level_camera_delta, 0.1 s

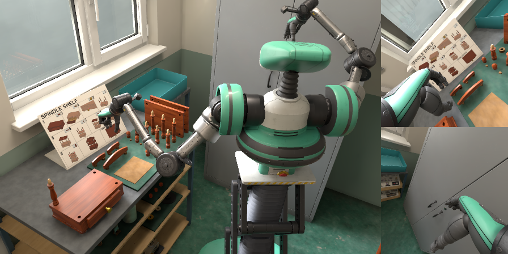R 510 541 1569, 0 100 0, -4 0 100, 96, tips 15 -12 123, 21 106 124, 4 106 125, -13 107 122, -28 104 102. L -334 863 1227, -4 100 -1, 75 2 -66, 36, tips 15 -22 124, 24 -73 126, 6 -73 125, -10 -40 66, -22 -39 60. Base. Camera 1112, 2 57 82, 100 -3 0

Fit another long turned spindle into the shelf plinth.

R500500500 L526503550501508499500t500500500i500500500m500500500r500500500l500500499 B500500500
